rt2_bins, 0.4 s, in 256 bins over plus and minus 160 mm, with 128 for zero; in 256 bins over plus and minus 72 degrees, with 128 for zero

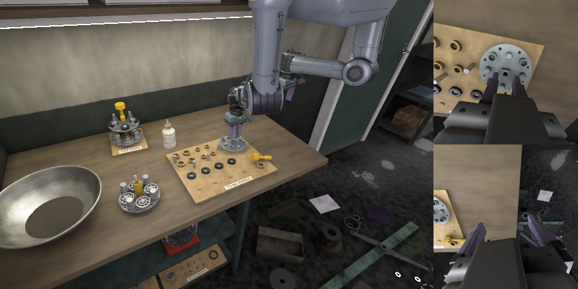R 274 -281 1001, 0 0 -100, 0 -100 0, 94. L 300 22 892, 0 0 -100, -17 -99 0, 32. Base. Camera -345 695 1519, 60 -53 -60, -63 -77 4

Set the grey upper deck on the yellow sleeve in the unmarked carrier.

0 128 128 128 128 128 128 0 129 128 104 128 128 128 169 128 128 128
